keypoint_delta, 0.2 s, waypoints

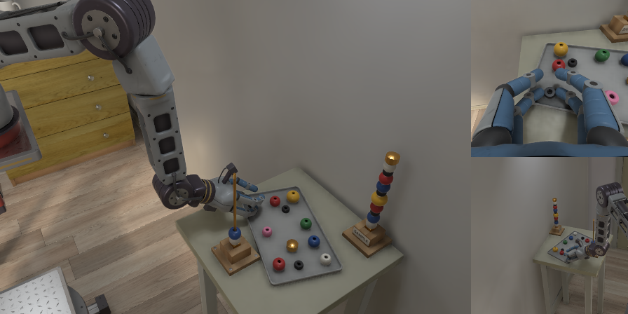R 45 725 735, 76 52 39, 45 1 -89, 18, tips 18 -17 147, 18 17 147, -18 18 147, -18 -17 147. Camera 761, 0 62 78, 100 0 0

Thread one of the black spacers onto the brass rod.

R500473494503500497498500504i500500500m500499500r500502500
